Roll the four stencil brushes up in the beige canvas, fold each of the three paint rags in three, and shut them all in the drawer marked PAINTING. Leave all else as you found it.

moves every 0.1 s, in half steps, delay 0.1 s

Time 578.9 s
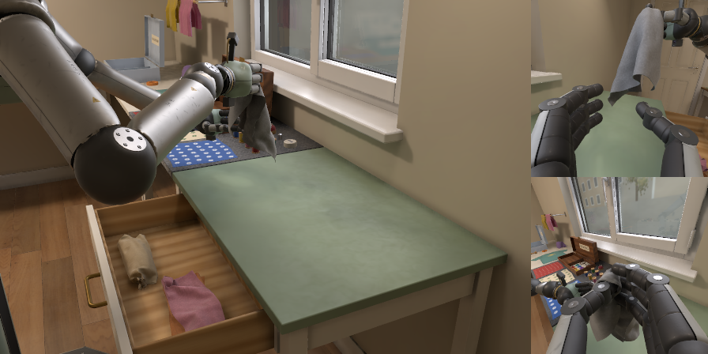C523 R487556534535514593594500465000t500490645i523499645m500507649r477498646e450555391 L474597572567486427426500432044t500532645i523470646m500470646r477469647e355562617

hold
hold
hold
hold
hold
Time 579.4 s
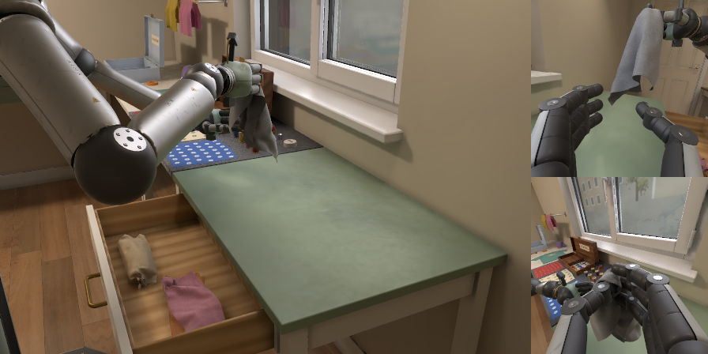C523 R487557534535514593594500465000t500490645i523499645m500507649r477498646e449555391 L474597572567486427426500432044t500532645i523470646m500470646r477469647e355562617

hold
hold
hold
hold
hold
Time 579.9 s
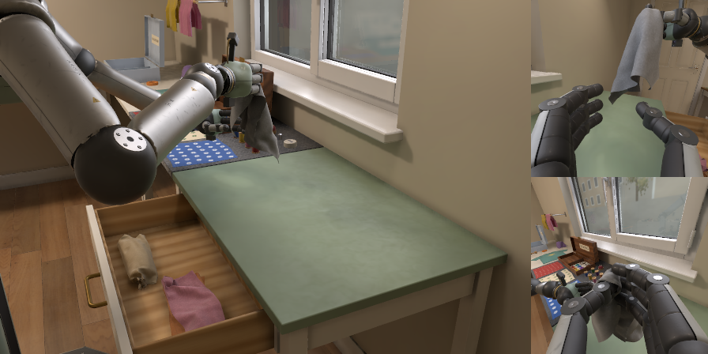C523 R487557534535514593594500465000t500490645i523499645m500507649r477498646e450555391 L474597572567486427426500432044t500532645i523470646m500470646r477469647e355562617

hold
hold
hold
hold
hold
